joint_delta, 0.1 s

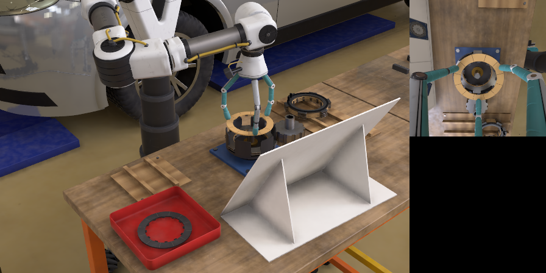R joints 78 35 -76 98 -100 98 98, 493 -75 114, 0 -1 -100, -80 60 0, 113, tips 0 -59 199, 56 34 199, -54 34 199. Torso joints 401. Base. Camera 1372 -1107 906, -61 59 -53, 71 71 -3

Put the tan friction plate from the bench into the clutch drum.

R493501498502491491510485t500543493i446467490m554466489 B500500500
